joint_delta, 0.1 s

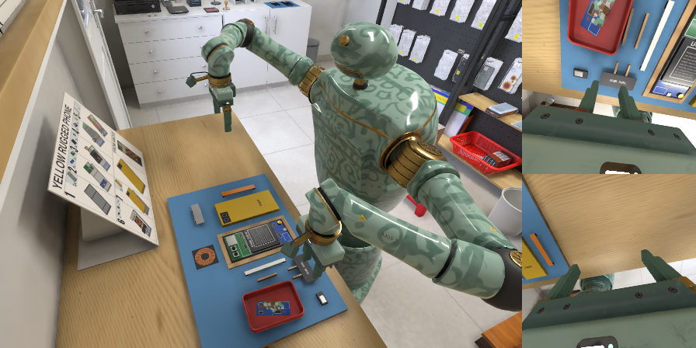R joints 140 51 -105 113 -103 113 -157, 467 -228 149, 0 0 -100, 0 -100 0, 110. L joints 124 73 -98 127 138 -115 92, 423 312 65, 0 -1 -100, 0 -100 1, 36. Torso joints 188. Base. Camera 686 598 667, -30 -68 -67, -92 38 3

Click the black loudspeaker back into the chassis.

R500500499500499500499500 L486561503475487476429500 B500500500
